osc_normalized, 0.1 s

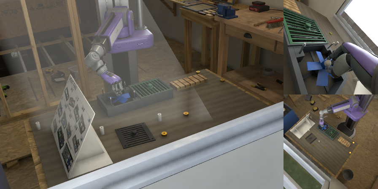R 586 -146 91, 10 9 -99, 70 70 14, 13, tips 15 30 121, 23 60 122, 6 56 122, -8 29 64, -17 31 56. Base. Camera 2050 -363 870, -85 20 -48, 27 96 -7

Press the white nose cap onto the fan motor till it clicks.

[0.006, 0.001, 0.013, 0.000, 0.000, 0.000, 1.00, 0.000, 0.000, 0.000, 0.000, 0.000, 0.000, 0.000, 0.000, 0.000, 0.000, 0.000, 0.000, 0.000, 0.000, 0.000, 0.000, 0.000, 0.000]
